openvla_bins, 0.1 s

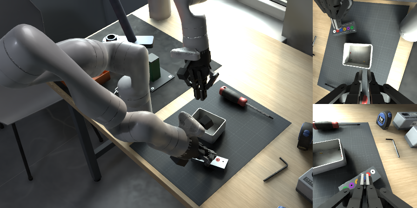R 149 143 1158, 64 29 71, 53 51 -68, 2. L 135 -37 1257, 13 87 47, -81 -18 56, 11. Camera 981, -8 -70 -71

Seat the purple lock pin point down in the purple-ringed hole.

127 126 129 122 115 132 4 128 128 128 128 128 128 33
